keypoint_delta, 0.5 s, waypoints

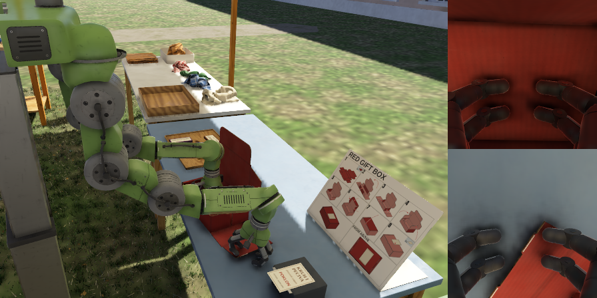R 103 839 890, -19 98 9, -89 -21 41, 45, tips 18 -31 131, 18 30 131, -18 30 131, -18 -30 131. L -23 848 1182, 1 100 1, -51 0 86, 29, tips 18 22 131, 18 -23 130, -18 -23 131, -18 22 131. Base. Camera 848, 1 45 90, 100 -3 0

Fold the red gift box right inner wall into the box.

R489502523497499501505501497t500500501m500500500 L496508501496499506505499490t500501502i500493504m500499501r500500500 B500500500
